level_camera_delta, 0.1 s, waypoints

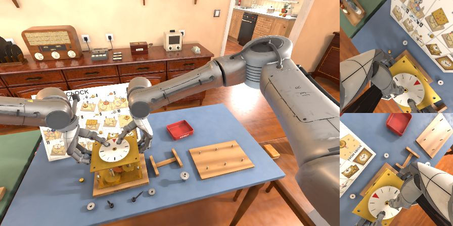R -157 481 428, -66 71 -25, 68 71 21, 60, tips 12 13 134, 25 90 136, 7 89 135, -11 90 131. L -258 481 401, 69 71 12, 69 -70 15, 60, tips 12 -13 134, 25 -88 135, 7 -89 135, -11 -90 132. Base. Camera 638, 0 61 79, 100 0 0

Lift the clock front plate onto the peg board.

R503488500500498499498t500500500i499495499r499496500 L504488501500500500499t500501500i500503500m500501500r500503500 B500500500
